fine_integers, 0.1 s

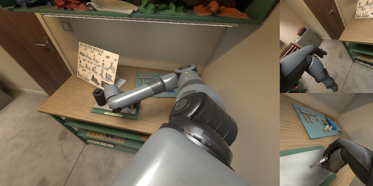R 410 -325 50, 0 0 -100, -32 -95 0, 17, tips 16 30 123, 25 63 123, 6 65 124, -14 43 56. L 540 273 255, 0 0 -100, -100 0 0, 96, tips 17 13 122, 29 -106 123, 6 -107 125, -18 -107 121. Base. Head -48 48. Camera 101 -58 624, 45 -50 -74, -74 -67 0
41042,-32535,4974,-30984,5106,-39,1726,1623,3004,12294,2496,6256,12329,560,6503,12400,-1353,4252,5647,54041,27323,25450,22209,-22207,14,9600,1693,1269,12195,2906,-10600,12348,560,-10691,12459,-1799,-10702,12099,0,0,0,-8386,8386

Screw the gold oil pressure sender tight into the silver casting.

41120,-32608,4762,-31107,4293,-37,2012,1623,2804,12294,2495,6456,12329,560,6703,12400,-1342,4256,5638,54201,27274,25438,22210,-22206,-6,9600,1693,1269,12195,2906,-10600,12348,560,-10691,12459,-1799,-10702,12099,3,0,4,-8383,8386
